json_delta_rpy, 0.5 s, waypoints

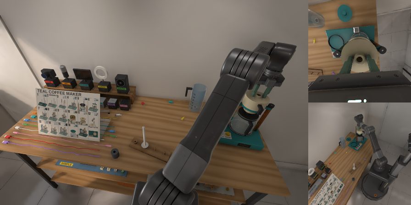R 612 -440 312, 0 0 -100, -10 -100 0, 42. Base. Camera -84 11 780, 76 12 -64, 15 -99 0

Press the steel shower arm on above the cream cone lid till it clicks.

{"arm": {"position": {"x": 0.9, "y": 10.4, "z": 19.3}, "rotation": {"roll": 0.4, "pitch": 0.1, "yaw": 1.2}, "grip": 0.29}, "base": {"forward": 0.2, "left": 0.0, "turn_left": 0.0}}
